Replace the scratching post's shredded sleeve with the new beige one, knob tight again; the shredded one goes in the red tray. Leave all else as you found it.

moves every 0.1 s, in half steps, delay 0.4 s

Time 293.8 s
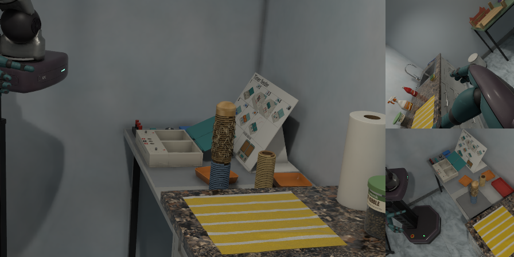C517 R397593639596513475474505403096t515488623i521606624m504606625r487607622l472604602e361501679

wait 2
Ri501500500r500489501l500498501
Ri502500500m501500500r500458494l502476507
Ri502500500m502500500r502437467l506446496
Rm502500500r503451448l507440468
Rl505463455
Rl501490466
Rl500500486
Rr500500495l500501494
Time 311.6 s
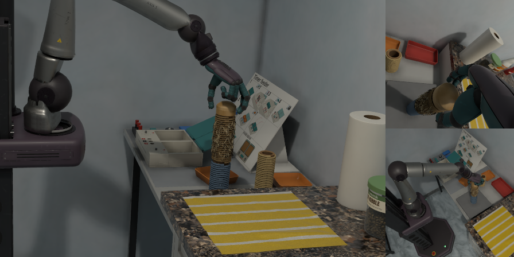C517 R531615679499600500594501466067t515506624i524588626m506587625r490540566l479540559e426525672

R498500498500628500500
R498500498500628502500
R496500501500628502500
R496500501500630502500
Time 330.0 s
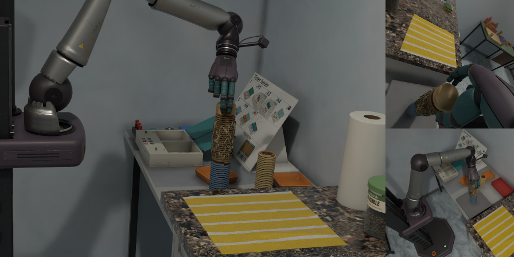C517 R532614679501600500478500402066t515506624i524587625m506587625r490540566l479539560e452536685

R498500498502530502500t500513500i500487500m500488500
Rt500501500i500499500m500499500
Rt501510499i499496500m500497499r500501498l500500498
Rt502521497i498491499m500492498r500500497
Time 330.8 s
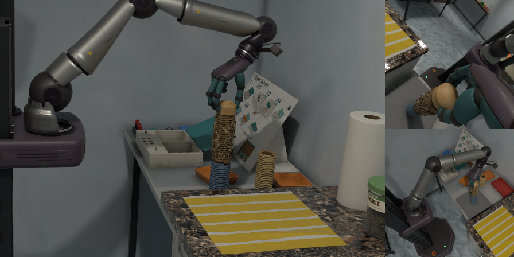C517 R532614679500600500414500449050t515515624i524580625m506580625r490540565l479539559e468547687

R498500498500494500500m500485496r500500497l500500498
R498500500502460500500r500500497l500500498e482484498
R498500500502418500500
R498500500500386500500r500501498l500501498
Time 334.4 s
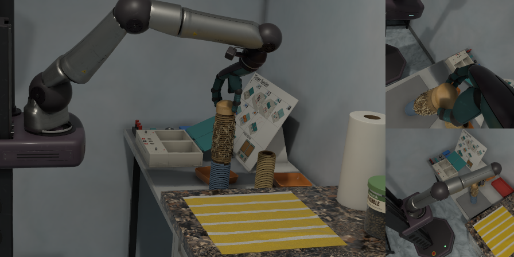C517 R532613678501600501424500565048t517516624i524579625m506578625r490543556l478542551e471554645

Rt499494500i500505500m500505500
Rt499490500i500509500m500509500r500499502l501498503
Rt499494500i500506500m500506500r500498506l500498505
Ri500502500m500502500r500499504l500499504
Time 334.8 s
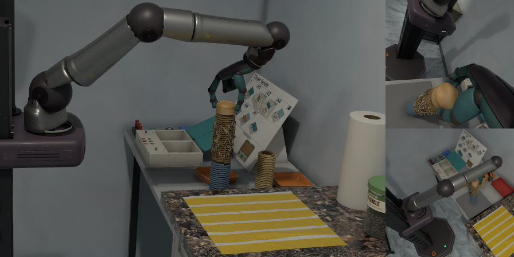C517 R532613679500600501408500539052t517514624i524581625m506580625r490543556l478542551e474556649

R498498498500510500500i500499500r500499506l500500502
R498498498500548500500t499501500r500499505l500500502
R496498499500590500500r500498503
R496498499500618500500r500500502
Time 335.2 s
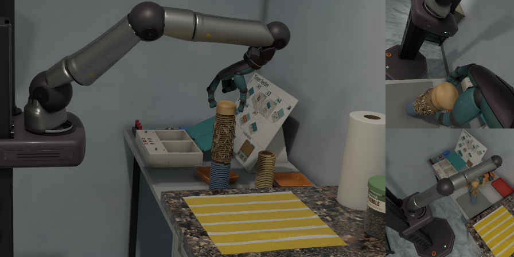C517 R532614679500600500408500538068t516505625i524589626m506588625r490541560l478540555e474556649

R496498499502628500500r500500501l501500502
R498498498502630500500
R496498499502630500500m501500500
R496498499502630500500l500500501
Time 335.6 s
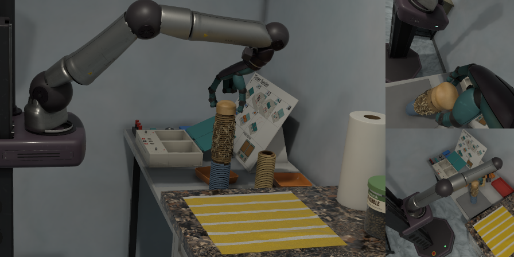C517 R532614679500600499425501566066t515506624i524588626m506587626r490540565l478540557e468550644

R496498499502630500500
R498498500500628498500
R498500498500628498500
R498500500500622498500
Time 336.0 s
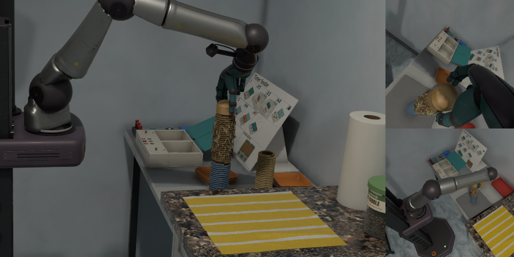C517 R532614679500600499484501599066t515506624i524588626m506587626r490540566l479540559e455541643

R498498498500614498500
R498498498500600498500
R498496498500586498500
R498496500500578498500
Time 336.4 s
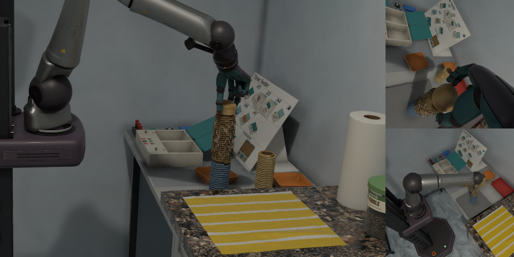C517 R531614679499600500566501575066t515506624i524588626m507587626r490540566l479539559e433528656

R498496500500574498500
R498498502500572498500
R498498500498574498500e497502539
R498498500498574500500
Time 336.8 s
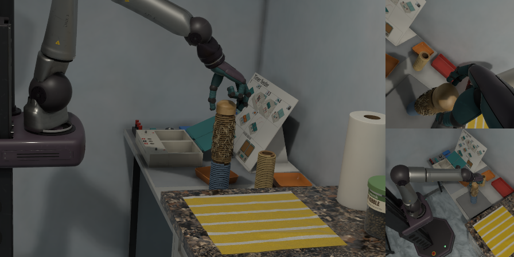C517 R531614678499600500597501524066t515506624i524588626m507587626r490540566l479539559e425525666

R500496500498584498500
R500498498498596498500
R502498498498610498500
R502498498498620500500
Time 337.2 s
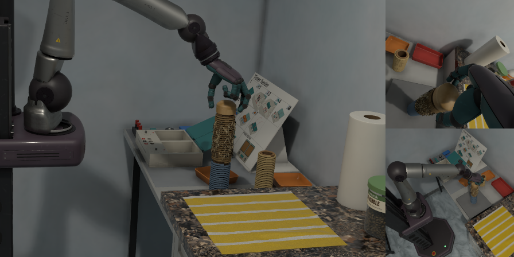C517 R531614679499600501598501479066t515506624i524588626m507587626r490540566l479539559e424525673

R500498498498626500500
R498500498498628502500
R496500501498628502500
R496500501500628502500
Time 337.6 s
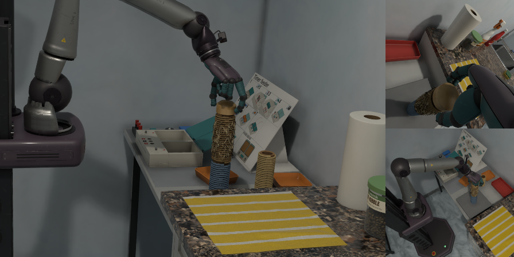C517 R531614679500600501569501428066t515506624i524588626m507587626r490540566l479539559e432527679

R496500501500628502500
R498500498500628502500
R498502498500618502500
R498502498502598502500
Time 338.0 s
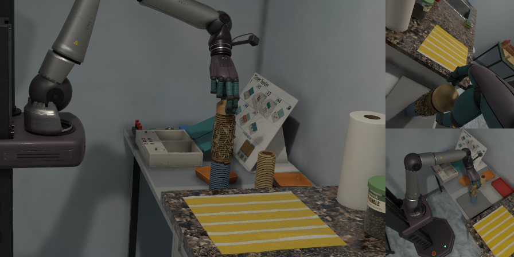C517 R532613678501600500508500400066t515506624i524588626m507587626r490540566l479539559e445532687

R498500498502570502500t500510500i500490500m500489500
R498500498502542502500t500512500i500489500m500488500
R498500498502522502500t500511500i500489500m500488500
Rt500502500i499500500m499498499
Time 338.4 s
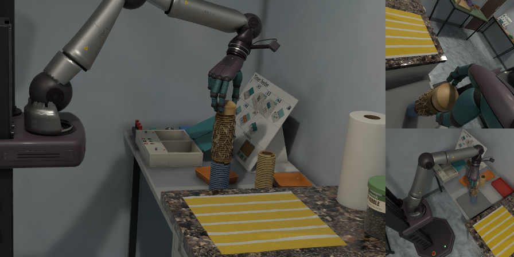C517 R532613679501600499430500429066t515506624i524588626m507587626r490540566l479539559e464545692

Rt502513498i499496499m499493497r500500498l500500498
Rt503524495i498490498m499488496r500500497
Rt503527494i499487498m500486496r500500497l501500497
Rt502529494i499484498m500483496r500500497
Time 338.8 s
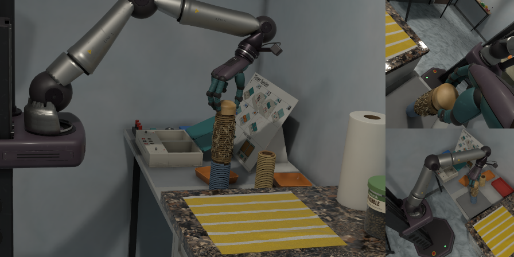C517 R531613678500600500414500449051t514513625i525579626m507579626r490540566l479539559e467548691

R498498498500480500500r500500497l501501498
R498498498500438500500t502529493r500500497l500500498
R498498500500400500500r500500497l500500498
R498498500500378500500
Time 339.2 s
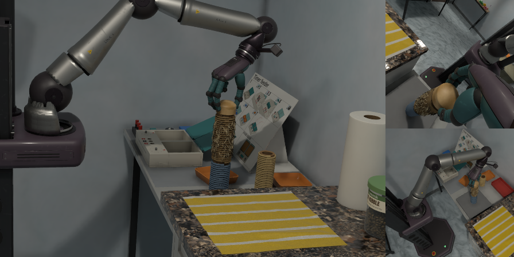C517 R531614679500600500414500450048t515516624i524579625m506579625r490540563l479540557e467548691

R498498498500372500500r500501497l500501498
R498498498500370500500
R498498498500370498500
R498498498500370498500i498485497r499501499l500501498
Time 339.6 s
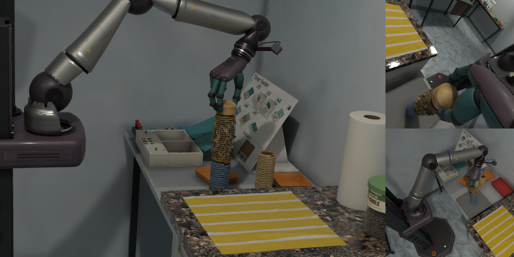C517 R531614679500600500439500420048t515515624i525578626m506578625r490540559l479540554e458541692

R498498500500370498500
R498500500500372498500
R498498500500378498500r500502499
R498498500500392498500
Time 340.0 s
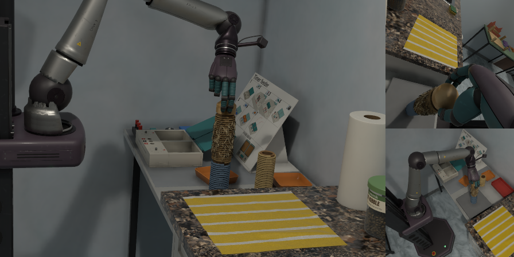C517 R531614678499600501504501400048t515515624i524578626m506578625r490541557l479541552e445533689

R498500500500404498500
R498500500500412498500
R498498498500418498500e485496462
R498500498500424500500
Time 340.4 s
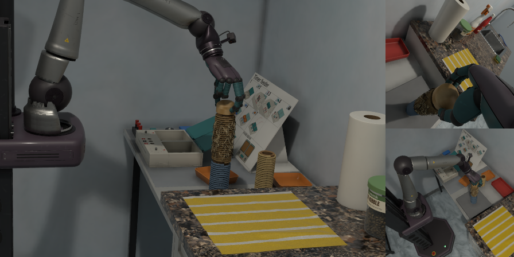C517 R531614678499600501574501432048t515515624i524578625m506578625r490542556l478542551e430526679

R498498498500426500500e506500455
R498500498502426500500
R498498498502424498500
R498498498502422498500
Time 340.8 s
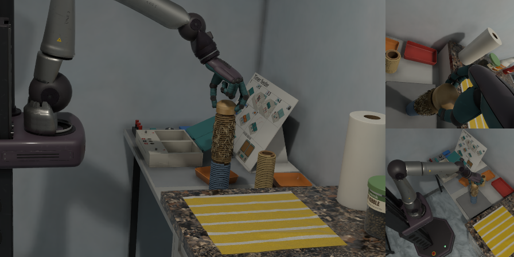C517 R531614679499600500598501482048t514515624i524578625m506578625r490543556l478542551e424525673

R498498500502408498500
R500498500502392500500
R500498500502378500500
R500498500502372500500
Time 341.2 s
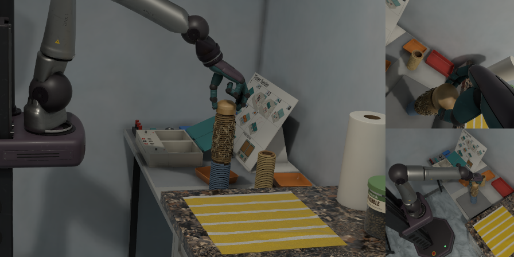C517 R531613678499600500594501533048t514515624i524578625m506578625r490543556l478542551e427525663

R498498500502370498500
R498498498500372500500
R498498500500372500500
R498500500500372500500
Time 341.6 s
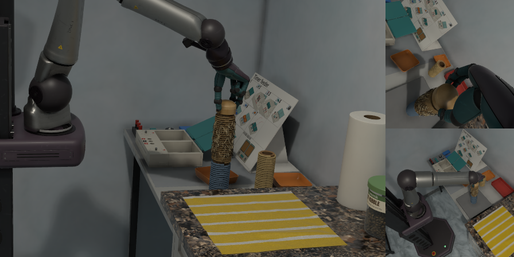C517 R531613679499600500554501584048t515515624i524578625m506578625r490543556l478542551e440531650

R498502498500372500500
R498502498498372500500
R498500500496388501500
R498496502496408501500
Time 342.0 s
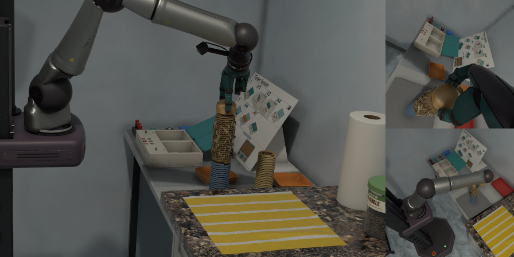C517 R531613679500600500478500598048t515514624i524578625m506577625r490543556l478542551e458544642

R498498500496438503500e535518548
R498496500496464501500e514494563
R498496500e501484556
R498494500e497486537
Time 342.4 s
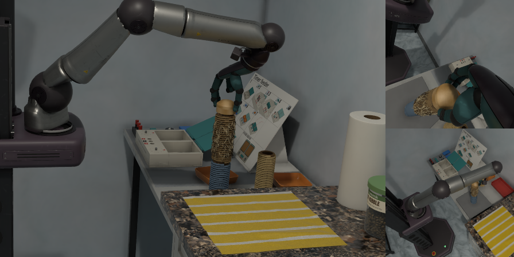C517 R531613679501600501423500563048t515514624i524578625m506578625r490543556l478542551e470552645

hold
R500498498500500500500
hold
hold
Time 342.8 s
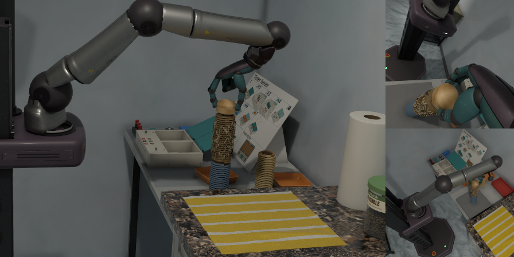C517 R531613679500600500408500539048t515514624i524578625m506578625r490543556l478542551e473552655

hold
R498492498e500494500
R498478498e500480500
R498460498e500464500
